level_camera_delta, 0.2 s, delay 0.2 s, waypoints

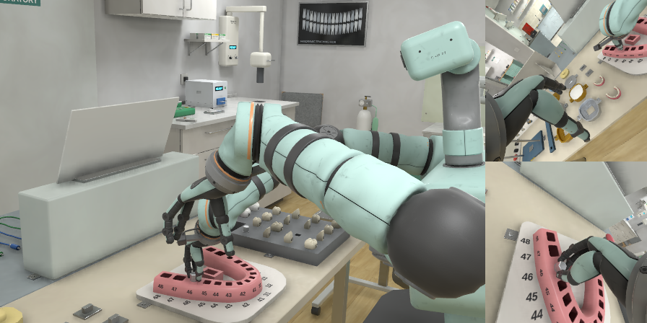R -92 499 1032, 0 100 -3, -41 3 91, 9, tips 9 28 104, 21 52 105, 4 48 105. L -55 288 706, 0 100 0, 86 0 -52, 81, tips 13 10 103, 18 -89 104, 3 -90 105. Base. Camera 556, 1 23 97, 100 -2 0

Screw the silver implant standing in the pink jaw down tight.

R499500499500499500504t500498499i501503500m500502499 L500500499500500500500 B500500500
